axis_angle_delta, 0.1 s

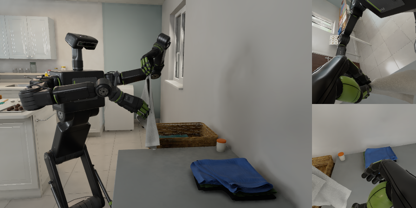R 552 17 1124, -32 62 -71, 89 45 0, 59, tips 15 10 124, 21 84 125, 4 84 125, -13 84 122, -27 86 109. L 451 188 1295, 30 -18 -94, 51 86 -1, 0, tips 17 -40 124, 22 -51 126, 6 -50 125, -12 -47 122, -28 -49 109. Base. Camera 1294 -694 1369, -65 73 -20, 75 67 1

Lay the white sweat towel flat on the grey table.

right position: -0.2 -0.2 -0.1; rotation: -0.05 0.08 -1.00 0.7; gripper: 6.2; thumb: 0.0 -0.2 0.0; index: 0.0 0.2 0.0; middle: 0.0 0.2 0.0; ring: 0.0 0.2 0.0; little: 0.0 0.1 0.0
left position: 0.1 -0.1 0.1; rotation: -0.01 0.02 1.00 3.4; thumb: 0.4 -3.9 -2.3; index: -0.3 2.4 -1.2; middle: -0.1 1.1 -0.6; ring: 0.0 -0.1 -0.1; little: 0.0 0.0 0.0
base: 0.0 0.0 0.0
